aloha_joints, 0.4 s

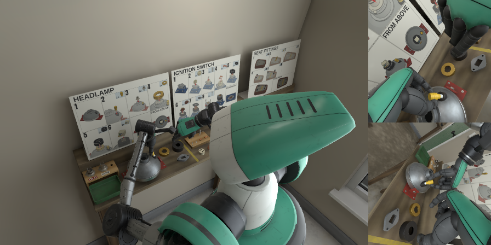R joints 56 82 -53 134 69 -49 -14, 447 -208 129, 38 -17 -91, 47 88 3, 44, tips 15 7 124, 15 87 125, 6 44 74, -10 40 66, -22 39 60. L joints 62 9 -52 91 42 -88 16, 511 -72 102, -9 9 -99, -73 67 13, 5, tips 15 -32 125, 16 -60 127, 7 -44 75, -10 -40 66, -22 -39 59. Torso joints 253. Base. Camera -73 428 901, 49 -60 -63, -75 -66 5
[1.079, 0.155, -0.908, 1.584, 0.739, -1.536, 0.273, 0.05, 0.015, -0.032, 0.125, 0.016, -0.060, 0.127, 0.007, -0.044, 0.075, -0.010, -0.040, 0.066, -0.022, -0.039, 0.059, 0.980, 1.432, -0.921, 2.340, 1.204, -0.849, -0.251, 0.46, 0.015, 0.007, 0.124, 0.015, 0.087, 0.125, 0.006, 0.044, 0.074, -0.010, 0.040, 0.066, -0.022, 0.039, 0.060, 0.253, 0.000, 0.000, 0.000]

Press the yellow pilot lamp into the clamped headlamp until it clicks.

[1.078, 0.175, -0.947, 1.643, 0.683, -1.518, 0.261, 0.00, 0.017, -0.048, 0.119, 0.019, -0.045, 0.121, 0.007, -0.044, 0.070, -0.010, -0.040, 0.062, -0.020, -0.040, 0.056, 0.980, 1.432, -0.921, 2.341, 1.204, -0.849, -0.250, 0.46, 0.015, 0.007, 0.124, 0.015, 0.087, 0.125, 0.006, 0.044, 0.074, -0.010, 0.040, 0.065, -0.021, 0.039, 0.060, 0.253, 0.000, 0.000, 0.000]
